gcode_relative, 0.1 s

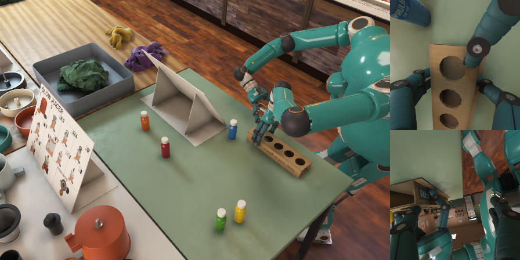R 387 54 71, -68 56 -48, -69 -71 15, 126, tips 0 -74 146, 12 74 147, -12 74 147. L 413 157 30, 15 19 -97, -59 -77 -25, 73, tips 0 45 145, 12 -45 147, -12 -45 147. Base. Camera 509 1200 1052, 13 -70 -70, -98 -19 1

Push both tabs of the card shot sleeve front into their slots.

T1 G91 G1 X0.1 Y0.0 Z1.2
T2 G91 G1 X0.1 Y0.1 Z1.2 A0.0 B0.0 C0.0 S95.8
T2 M100 (thumb) 0.0 2.2 0.1
T2 M100 (index) 0.0 -2.2 1.0
T2 M100 (middle) 0.0 -2.2 0.2
